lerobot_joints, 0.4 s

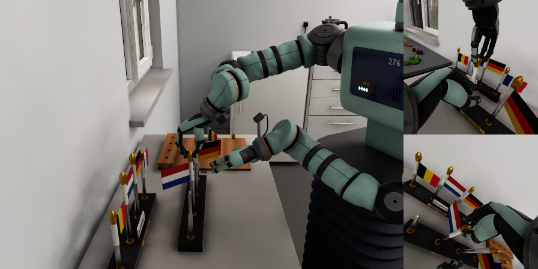R joints 69 39 -56 98 87 -135 149, 547 -145 203, 0 1 -100, 77 -63 -1, 9, tips 13 30 104, 20 52 105, 5 51 105. L joints 40 2 -57 95 1 -82 151, 472 -153 153, 42 -74 -53, -87 -50 0, 13, tips 13 -27 104, 18 -52 105, 4 -52 105. Torso joints 273. Base. Camera 841 602 589, -37 -85 -38, -92 40 -1
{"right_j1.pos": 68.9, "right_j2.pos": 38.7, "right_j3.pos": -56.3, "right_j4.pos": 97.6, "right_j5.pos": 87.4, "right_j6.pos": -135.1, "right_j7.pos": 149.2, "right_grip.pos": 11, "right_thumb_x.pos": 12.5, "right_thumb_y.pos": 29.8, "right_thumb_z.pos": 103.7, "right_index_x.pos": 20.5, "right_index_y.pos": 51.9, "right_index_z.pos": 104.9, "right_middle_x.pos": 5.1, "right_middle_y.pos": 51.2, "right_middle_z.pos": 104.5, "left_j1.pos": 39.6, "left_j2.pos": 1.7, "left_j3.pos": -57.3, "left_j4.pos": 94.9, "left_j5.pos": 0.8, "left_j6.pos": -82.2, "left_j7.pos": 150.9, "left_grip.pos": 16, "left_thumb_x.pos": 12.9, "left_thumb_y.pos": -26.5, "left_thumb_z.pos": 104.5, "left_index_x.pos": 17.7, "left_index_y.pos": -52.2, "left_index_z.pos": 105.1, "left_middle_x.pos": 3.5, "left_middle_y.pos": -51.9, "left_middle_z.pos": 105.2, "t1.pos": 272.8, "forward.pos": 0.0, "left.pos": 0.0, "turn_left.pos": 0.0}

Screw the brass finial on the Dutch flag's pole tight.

{"right_j1.pos": 73.9, "right_j2.pos": 38.6, "right_j3.pos": -62.1, "right_j4.pos": 94.6, "right_j5.pos": 93.9, "right_j6.pos": -137.3, "right_j7.pos": 158.8, "right_grip.pos": 18, "right_thumb_x.pos": 13.0, "right_thumb_y.pos": 27.1, "right_thumb_z.pos": 103.9, "right_index_x.pos": 20.7, "right_index_y.pos": 55.2, "right_index_z.pos": 104.7, "right_middle_x.pos": 5.1, "right_middle_y.pos": 54.3, "right_middle_z.pos": 104.6, "left_j1.pos": 39.5, "left_j2.pos": 1.7, "left_j3.pos": -57.3, "left_j4.pos": 95.0, "left_j5.pos": 0.8, "left_j6.pos": -82.2, "left_j7.pos": 150.9, "left_grip.pos": 17, "left_thumb_x.pos": 12.8, "left_thumb_y.pos": -26.9, "left_thumb_z.pos": 104.6, "left_index_x.pos": 17.8, "left_index_y.pos": -52.3, "left_index_z.pos": 105.1, "left_middle_x.pos": 3.5, "left_middle_y.pos": -52.1, "left_middle_z.pos": 105.3, "t1.pos": 272.9, "forward.pos": 0.0, "left.pos": 0.1, "turn_left.pos": 0.0}
